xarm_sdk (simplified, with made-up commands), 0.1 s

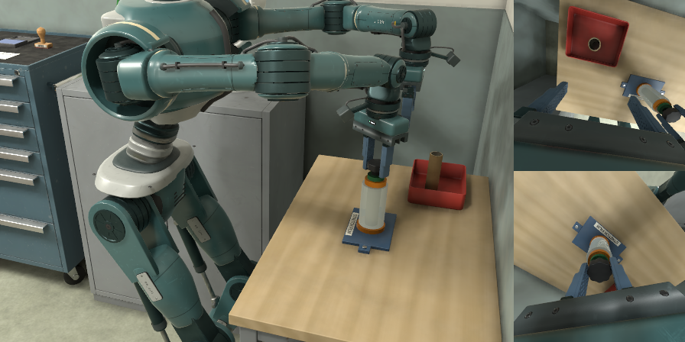R 487 -5 956, 0 0 -100, -79 61 0, 38. L 528 196 1009, 0 0 -100, 0 -100 0, 110. Base. Camera 587 -1078 1469, -29 85 -44, 95 32 0
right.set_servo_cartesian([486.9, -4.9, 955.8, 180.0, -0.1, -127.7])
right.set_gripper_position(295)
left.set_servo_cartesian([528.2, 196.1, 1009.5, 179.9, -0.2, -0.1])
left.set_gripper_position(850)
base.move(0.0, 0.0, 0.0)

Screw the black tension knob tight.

right.set_servo_cartesian([489.1, -2.1, 955.8, 180.2, 0.3, -158.4])
right.set_gripper_position(0)
left.set_servo_cartesian([528.8, 196.5, 1009.0, 179.9, -0.1, -0.1])
base.move(-0.1, 0.0, 0.0)
